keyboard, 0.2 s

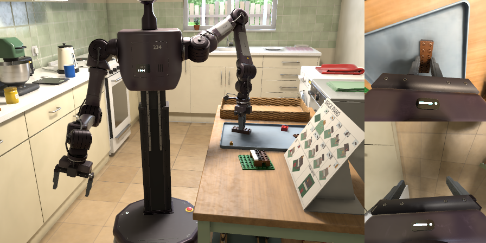R -424 639 1099, -27 96 0, 96 27 -1, 110. L 296 586 1611, 0 100 0, 50 0 87, 27. Base. Camera 623, -1 33 95, 100 2 0

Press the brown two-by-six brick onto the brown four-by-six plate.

L> x26
